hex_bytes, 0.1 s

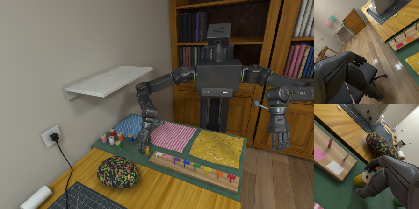R -116 633 727, 0 100 0, -48 0 -88, 54, tips 13 6 104, 20 73 106, 5 73 105, -9 34 55, -18 33 50. L 455 515 587, 0 100 0, 28 0 96, 81, tips 13 10 103, 18 -89 104, 3 -90 105, -11 -90 102, -24 -88 86. Base. Camera 673, -4 45 89, 100 9 0

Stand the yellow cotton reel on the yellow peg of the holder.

8008008008008008005FC7FF82A8008007E48007FF7DC800800800800800800800800800800800800800000800800800800800800800800800800800800800800800800800800
